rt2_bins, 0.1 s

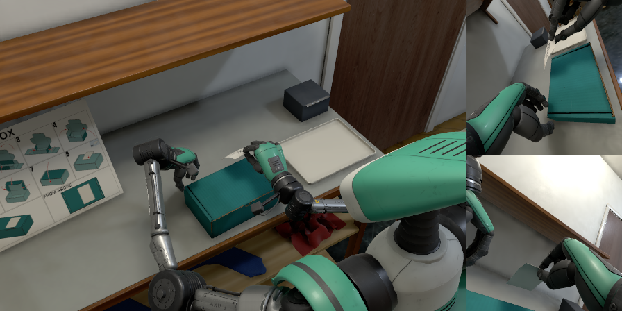R 580 30 191, 88 4 -47, 47 -9 88, 0, tips 15 40 124, 17 50 125, 6 45 63, -10 43 56, -22 42 50. L 619 197 129, 0 -1 -100, -52 86 -1, 31, tips 15 -24 124, 21 -70 126, 4 -70 125, -13 -71 122, -27 -72 109. Base. Camera -223 529 1110, 62 -35 -70, -50 -87 -1

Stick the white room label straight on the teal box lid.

0 127 131 128 128 128 128 255 128 128 128 128 129 129 128 128 128 128 128 128 128 128 128 128 128 128 128 128 128 172 128 128 128 128 128 128 128 128 128 128 128 128 128 128 128 128 128 128
